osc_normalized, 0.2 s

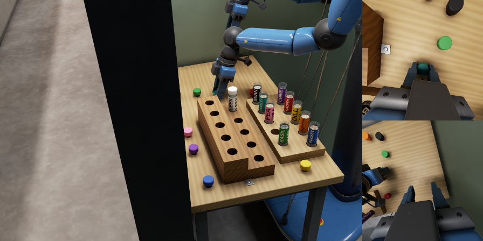R 342 -256 174, 29 -4 -96, -15 -99 0, 44. L 451 -81 23, 28 -1 -96, -3 -100 0, 30. Base. Camera 808 1117 832, -14 -79 -60, -97 23 -8

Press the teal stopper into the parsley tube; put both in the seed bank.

[0.000, 0.000, 0.000, 0.000, 0.000, 0.000, 0.06, 0.000, 0.000, 0.000, 0.000, 0.000, 0.000, 0.57, 0.000, 0.000, 0.000]
